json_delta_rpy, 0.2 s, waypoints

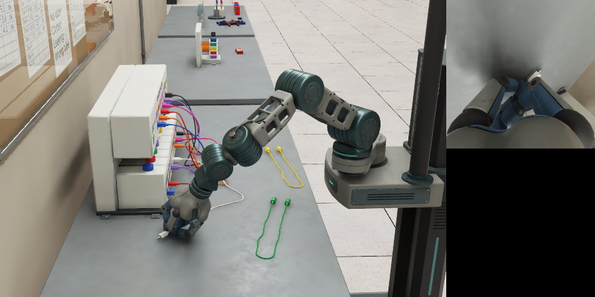R 649 327 5, 45 -21 -87, 63 -61 48, 0, tips 0 6 148, -23 0 93, 0 21 156, 16 0 122. Base. Camera 564 1698 789, -3 -93 -37, -100 4 -1

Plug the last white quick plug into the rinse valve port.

{"arm": {"position": {"x": -0.1, "y": 0.2, "z": 8.8}, "rotation": {"roll": 0.5, "pitch": 0.5, "yaw": -0.5}, "thumb": {"thumb_x": 0.0, "thumb_y": 2.6, "thumb_z": -1.1}, "index": {"index_x": -0.8, "index_y": 0.0, "index_z": 4.5}, "middle": {"middle_x": 0.0, "middle_y": -15.1, "middle_z": -8.0}, "ring": {"ring_x": 7.0, "ring_y": 0.0, "ring_z": -13.1}}}
